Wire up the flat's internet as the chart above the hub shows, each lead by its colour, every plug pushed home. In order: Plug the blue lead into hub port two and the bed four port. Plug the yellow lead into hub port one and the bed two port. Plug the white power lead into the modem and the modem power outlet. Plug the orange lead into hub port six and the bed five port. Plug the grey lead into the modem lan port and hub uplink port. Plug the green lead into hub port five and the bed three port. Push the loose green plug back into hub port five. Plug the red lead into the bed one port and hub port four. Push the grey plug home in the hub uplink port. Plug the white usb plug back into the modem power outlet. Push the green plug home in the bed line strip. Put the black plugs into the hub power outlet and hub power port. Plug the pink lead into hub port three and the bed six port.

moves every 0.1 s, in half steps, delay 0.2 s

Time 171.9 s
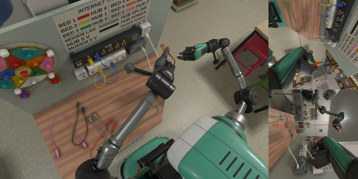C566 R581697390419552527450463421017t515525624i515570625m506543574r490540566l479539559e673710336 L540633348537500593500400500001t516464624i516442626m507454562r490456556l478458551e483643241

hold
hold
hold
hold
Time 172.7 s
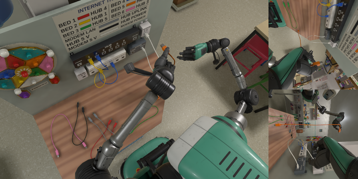C566 R581697390419552527450463421017t515525624i515570625m506543574r490540566l479539559e673710336 L540633348537500593500400500001t516464624i516442626m507454562r490456556l478458551e483643241

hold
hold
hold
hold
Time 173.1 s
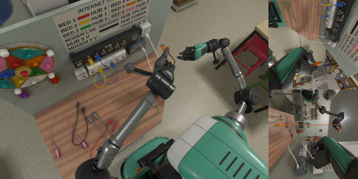C566 R581697390419552527450463421017t515525624i515570625m506543574r490540566l479539559e673710336 L540633348537500593500400500001t516464624i516442626m507454562r490456556l478458551e483643241

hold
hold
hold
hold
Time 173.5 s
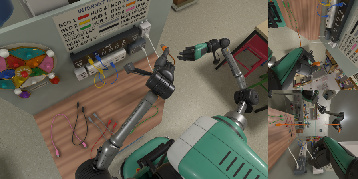C566 R581697390419552527450463421017t515525624i515570625m506543574r490540566l479539559e673710336 L540633348537500593500400500001t516464624i516442626m507454562r490456556l478458551e483643241

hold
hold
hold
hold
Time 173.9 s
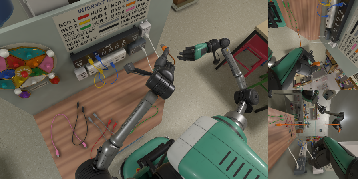C566 R581697390419552527450463421017t515525624i515570625m506543574r490540566l479539559e673710336 L540633348537500593500400500001t516464624i516442626m507454562r490456556l478458551e483643241

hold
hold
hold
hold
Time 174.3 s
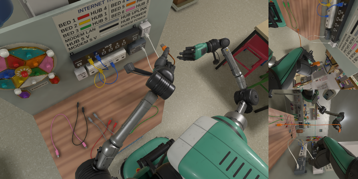C566 R581697390419552527450463421017t515525624i515570625m506543574r490540566l479539559e673710336 L540633348537500593500400500001t516464624i516442626m507454562r490456556l478458551e483643241

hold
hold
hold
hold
